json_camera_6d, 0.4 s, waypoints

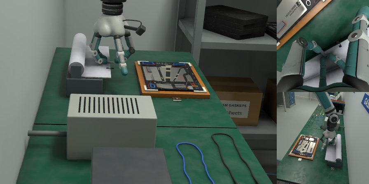R -84 -86 1362, -6 93 37, -99 -3 -11, 24, tips 0 -20 132, 110 -36 132, 12 17 132, -12 16 132, -112 -37 130. Base. Camera 488, 6 -93 -37
{"arm": {"position": [-0.084, -0.086, 1.362], "rotation": [0.090, 0.376, -0.922, -0.994, -0.025, -0.107], "gripper": 0.024, "thumb": [0.000, -0.020, 0.132], "index": [0.110, -0.036, 0.132], "middle": [0.012, 0.017, 0.132], "ring": [-0.012, 0.016, 0.132], "little": [-0.112, -0.037, 0.130]}, "base": [0.000, 0.000, 0.000]}

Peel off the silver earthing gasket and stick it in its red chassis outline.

{"arm": {"position": [-0.084, -0.084, 1.363], "rotation": [0.090, 0.375, -0.923, -0.994, -0.028, -0.109], "gripper": 0.027, "thumb": [0.000, -0.021, 0.133], "index": [0.112, -0.036, 0.129], "middle": [0.012, 0.017, 0.133], "ring": [-0.013, 0.018, 0.134], "little": [-0.113, -0.037, 0.129]}, "base": [0.000, 0.000, 0.000]}
